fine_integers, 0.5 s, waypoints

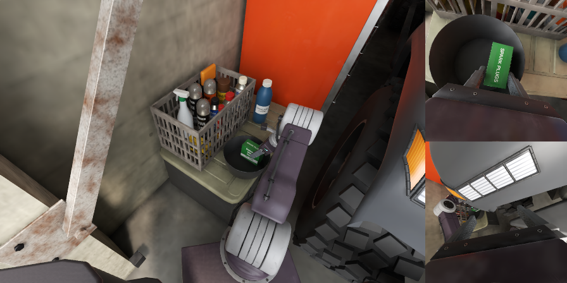R 331 39 895, 26 64 -72, 59 -70 -40, 110. L 252 645 435, -29 34 -90, 76 65 0, 59. Camera -48 78 1216, 10 64 -76, 99 -15 0
33064,3931,89486,-23819,-6804,-6156,11000,25163,64514,43498,-11324,-24616,-2636,5925

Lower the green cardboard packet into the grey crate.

33032,3922,89516,-23810,-6802,-6162,11000,25137,64530,43531,-11323,-24622,-2642,4446
